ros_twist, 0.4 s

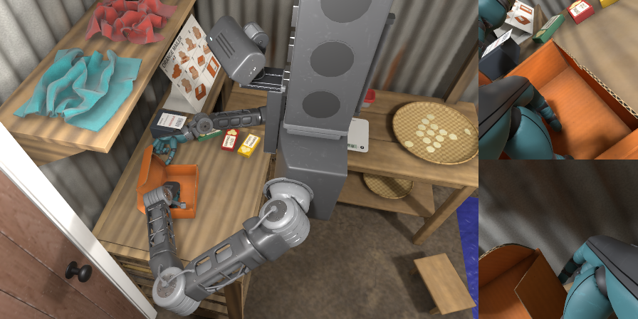R 539 -85 143, 18 92 -35, 98 -18 1, 39, tips 14 9 125, 15 83 125, 6 44 74, -10 40 66. L 453 23 28, 1 -1 -100, -12 99 -1, 21, tips 15 -22 124, 15 -71 126, 7 -43 74, -10 -40 66. Base. Camera 65 652 1216, 12 -59 -80, -98 -19 -2

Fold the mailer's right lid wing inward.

right_twist: {linear: {x: -0.001, y: 0.009, z: -0.001}, angular: {x: 0.00, y: 0.00, z: 0.00}}
right_gripper: {position: 0.034}
right_thumb: {thumb_x: 0.001, thumb_y: -0.006, thumb_z: -0.001}
right_index: {index_x: 0.000, index_y: -0.030, index_z: 0.000}
right_middle: {middle_x: 0.000, middle_y: 0.000, middle_z: 0.000}
right_ring: {ring_x: 0.000, ring_y: 0.000, ring_z: 0.000}
left_twist: {linear: {x: 0.000, y: 0.000, z: 0.000}, angular: {x: 0.00, y: 0.00, z: 0.00}}
left_gripper: {position: 0.019}
left_thumb: {thumb_x: 0.000, thumb_y: 0.000, thumb_z: 0.000}
left_index: {index_x: 0.000, index_y: 0.000, index_z: 0.000}
left_middle: {middle_x: 0.000, middle_y: 0.000, middle_z: 0.000}
left_ring: {ring_x: 0.000, ring_y: 0.000, ring_z: 0.000}
cmd_vel: {linear: {x: 0.000, y: 0.000}, angular: {z: 0.000}}
